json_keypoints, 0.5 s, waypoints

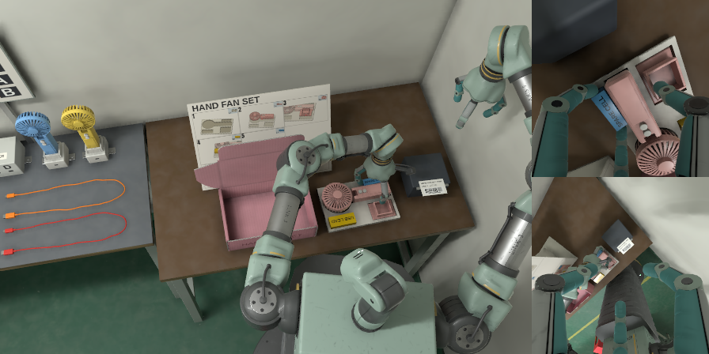R 546 -243 1233, 0 0 -100, -87 -50 0, 73, tips 0 -44 147, 39 22 146, -38 22 146. L 529 -90 838, -6 -8 -99, -95 -31 8, 85, tips 0 60 147, 40 -21 148, -41 -21 148. Base. Camera -231 184 2299, 46 4 -89, 10 -100 0
{"right": {"points": [546.2, -242.9, 1353.4, 586.2, -219.5, 1233.3, 505.7, -265.7, 1233.4], "thumb": [0.0, -44.4, 146.8], "index": [38.8, 22.1, 146.3], "middle": [-38.3, 22.2, 146.5]}, "left": {"points": [535.5, -80.2, 957.8, 478.8, -106.3, 842.6, 578.4, -74.1, 834.2], "thumb": [0.0, 59.7, 146.6], "index": [40.3, -20.8, 148.3], "middle": [-41.4, -21.4, 147.8]}, "base": [0.0, 0.0, 0.000]}

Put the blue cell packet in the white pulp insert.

{"right": {"points": [545.8, -242.4, 1353.5, 585.9, -219.3, 1233.5, 505.4, -265.5, 1233.6], "thumb": [0.0, -44.5, 146.9], "index": [38.5, 21.8, 146.2], "middle": [-38.5, 21.7, 146.4]}, "left": {"points": [551.3, -79.4, 952.0, 488.0, -102.4, 843.0, 572.0, -74.7, 825.6], "thumb": [0.0, 60.1, 146.7], "index": [30.9, -19.7, 147.8], "middle": [-31.9, -19.4, 146.8]}, "base": [0.0, -0.1, 0.000]}
